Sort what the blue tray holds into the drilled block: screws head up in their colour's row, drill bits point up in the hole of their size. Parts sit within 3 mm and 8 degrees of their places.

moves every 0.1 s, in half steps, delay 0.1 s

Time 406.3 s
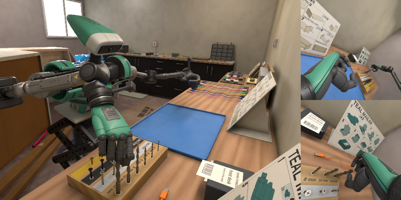C519 R483571343495599487564494424013t518527607i517567608m506543574r490541565l479539559e387544384 L550552492437509423423500564013t518473607i517433608m506456574r490460566l479461560e502571600

R487470500r500499501
R471468501
R455466500
R445466501
R442466500
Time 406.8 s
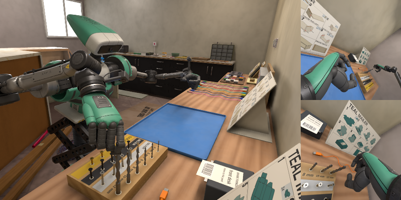C519 R476563343495599487564493424013t518527607i517567608m506543574r490540566l479539559e384543385 L550553492437509423423500564013t518473607i517433608m506456574r490460566l479461560e502571600

R444472499
R455476500
R470484499
R485492501
hold
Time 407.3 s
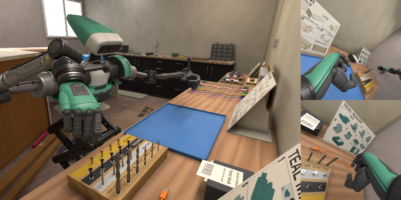C519 R465558343495599487565493424013t518527607i517567608m506543574r490540566l479539559e376544386 L550552493437509423423500564013t518473607i517433608m506456574r490460566l479461560e502571600

hold
hold
hold
hold
hold
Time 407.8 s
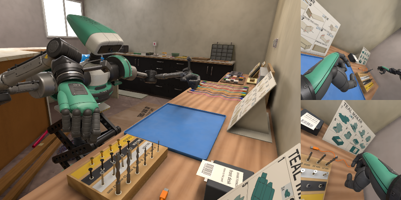C519 R465558343495599487565494424013t518527607i517567608m506543574r490540566l479539559e375544387 L550552492437509423423500564013t518473607i517433608m506456574r490460566l479461560e502571600

hold
hold
hold
hold
hold
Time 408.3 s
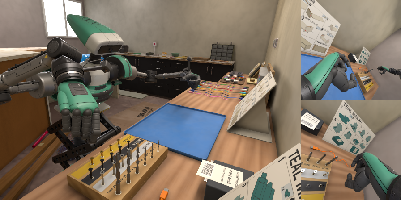C519 R465558343495599487564494424013t518527607i517567608m506543574r490540566l479539559e375544387 L550552492437509423423500564013t518473607i517433608m506456574r490460566l479461560e502571600

done
